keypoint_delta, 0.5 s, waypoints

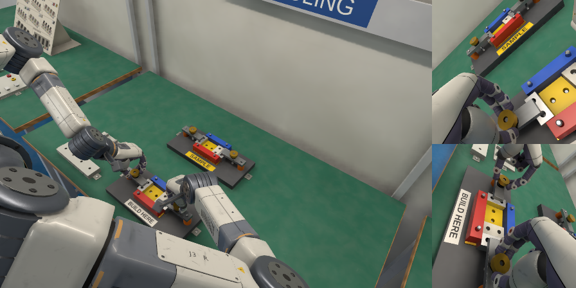R -82 753 497, -1 100 -1, -53 0 85, 22, tips 13 28 124, 24 65 125, 6 66 125, -10 40 62, -21 39 56. L -235 754 621, 0 100 0, -69 0 -73, 22, tips 16 -27 124, 24 -64 125, 6 -64 125, -10 -40 62, -21 -39 56. Base. Camera 832, 3 70 71, 100 -4 0

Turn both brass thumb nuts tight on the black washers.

R497500500470500512538500490t504515496i499492498m500493497r500500496l500501497 L499500501505500534500500465t501483495i499509498m500507497r500499496l500499497 B500500500
